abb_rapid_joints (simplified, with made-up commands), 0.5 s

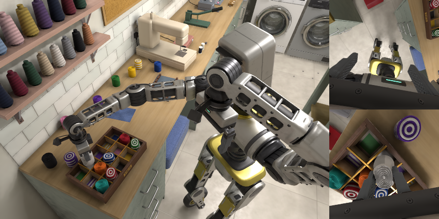R joints 84 28 -78 43 -101 92 12, 603 -294 114, 0 -1 -100, 4 -100 1, 36. L joints 157 26 -102 93 -29 105 -111, 267 83 482, 0 0 -100, 0 -100 0, 110. Torso joints 470. Base. Camera 582 379 993, -34 -61 -71, -88 48 1
T_ROB_R: MoveAbsJ [83.5,28.1,-78.0,43.3,-100.7,92.3,12.1], v10, fine, tool0;
T_ROB_R: g_MoveTo 35.5;
T_ROB_L: MoveAbsJ [157.3,25.8,-102.4,92.9,-28.7,105.5,-110.9], v10, fine, tool0;
T_ROB_L: g_MoveTo 110.0;
Set_torso [469.7];
Set_base [0.0,0.0,0.0];

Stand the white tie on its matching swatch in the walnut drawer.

T_ROB_R: MoveAbsJ [79.7,27.3,-78.6,41.7,-101.3,87.8,11.4], v100, fine, tool0;
T_ROB_R: g_MoveTo 35.3;
Set_base [0.1,0.1,0.0];
